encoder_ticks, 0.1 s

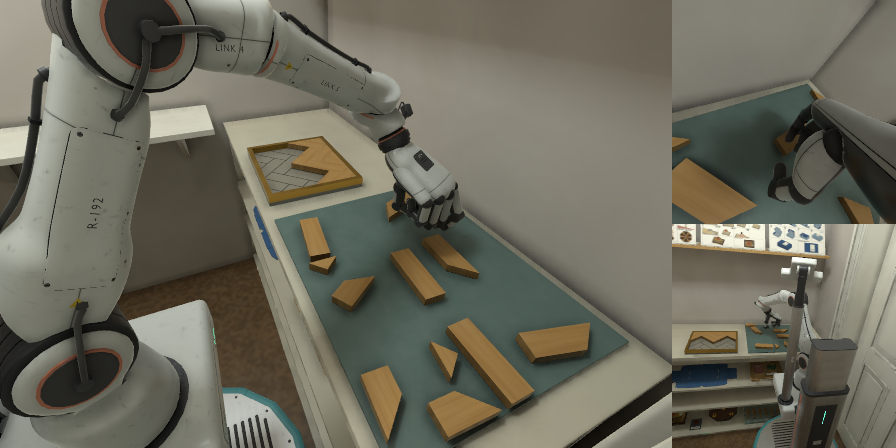R joints -23 24 92 -61 75 85, 676 133 894, 5 6 -100, 46 -89 -3, 26, tips 24 33 154, 23 99 157, 9 61 105, -14 57 94, -30 56 84. Torso joints 404. Base. Camera 272 -312 1326, 31 73 -61, 92 -39 0
1782,2322,3093,1356,2897,3011,26,24,33,154,23,99,157,9,61,105,-14,57,94,-30,56,84,404,0,0,2048

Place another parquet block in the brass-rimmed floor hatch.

1845,2310,3108,1353,2898,3004,26,24,33,154,23,99,157,9,61,105,-14,57,94,-31,56,85,404,0,0,2048
